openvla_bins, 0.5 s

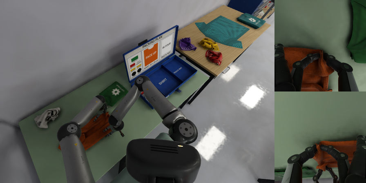R -184 287 1034, -25 28 93, -75 55 -37, 2, tips 0 -13 143, 23 95 135, 0 6 142, -23 96 135. L -306 181 1094, -15 41 90, 75 -54 38, 3, tips 0 14 144, 23 -96 135, 0 -6 143, -23 -95 135. Base. Camera 1053, 3 -52 -85

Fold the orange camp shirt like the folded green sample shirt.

125 130 127 128 128 128 0 128 129 128 128 119 133 128 127 128 128 122 131 126 130 127 128 128 128 0 128 128 128 128 136 132 128 128 128 128 130 130 128 128 128
